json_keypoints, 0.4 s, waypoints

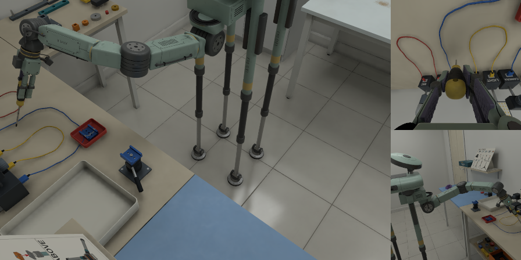R 834 -376 167, 50 -11 -86, 17 98 -3, 31. Base. Camera 1116 716 1025, -48 -43 -76, -65 76 -1
{"arm": {"points": [774.4, -362.9, 269.9, 829.5, -401.5, 167.3, 838.3, -351.1, 165.8]}, "base": [0.0, 0.0, 0.000]}

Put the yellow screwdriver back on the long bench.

{"arm": {"points": [770.3, -377.7, 233.0, 815.7, -413.3, 125.0, 826.8, -365.7, 125.0]}}
